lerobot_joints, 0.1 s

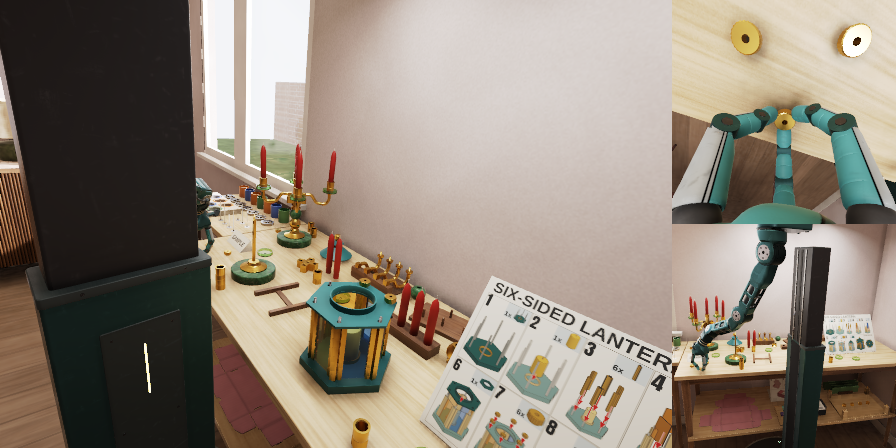R joints 53 23 44 39 -41 116, 386 -333 21, 0 0 -100, -97 23 0, 19, tips 0 -17 153, 16 9 152, -15 9 153. Torso joints 832. Base. Camera -698 135 544, 65 -69 -33, -70 -71 9
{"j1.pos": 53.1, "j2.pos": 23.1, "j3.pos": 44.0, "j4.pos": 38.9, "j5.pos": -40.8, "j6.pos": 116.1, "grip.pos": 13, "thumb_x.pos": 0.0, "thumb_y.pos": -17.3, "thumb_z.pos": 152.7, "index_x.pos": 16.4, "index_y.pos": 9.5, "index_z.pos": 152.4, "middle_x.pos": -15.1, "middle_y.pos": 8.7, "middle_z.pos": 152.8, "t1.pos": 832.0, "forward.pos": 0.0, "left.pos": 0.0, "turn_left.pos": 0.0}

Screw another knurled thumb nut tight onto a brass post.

{"j1.pos": 53.1, "j2.pos": 19.3, "j3.pos": 57.8, "j4.pos": 32.9, "j5.pos": -49.0, "j6.pos": 124.5, "grip.pos": 3, "thumb_x.pos": 0.0, "thumb_y.pos": -6.7, "thumb_z.pos": 148.3, "index_x.pos": 4.7, "index_y.pos": 2.6, "index_z.pos": 146.2, "middle_x.pos": -1.8, "middle_y.pos": 0.7, "middle_z.pos": 145.6, "t1.pos": 832.1, "forward.pos": 0.0, "left.pos": 0.0, "turn_left.pos": 0.0}
